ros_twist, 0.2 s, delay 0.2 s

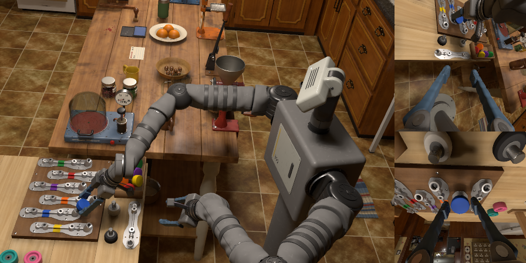R 759 -151 25, 57 -12 -81, 4 99 -11, 56. L 485 10 122, 40 -58 -70, -45 -80 40, 53. Camera 712 994 1346, -22 -73 -65, -97 21 9

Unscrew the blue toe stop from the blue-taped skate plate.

right_twist: {linear: {x: -0.002, y: 0.001, z: -0.001}, angular: {x: 1.26, y: -0.29, z: -1.84}}
right_gripper: {position: 0.056}
left_twist: {linear: {x: 0.000, y: 0.000, z: 0.000}, angular: {x: 0.00, y: 0.00, z: 0.00}}
left_gripper: {position: 0.053}
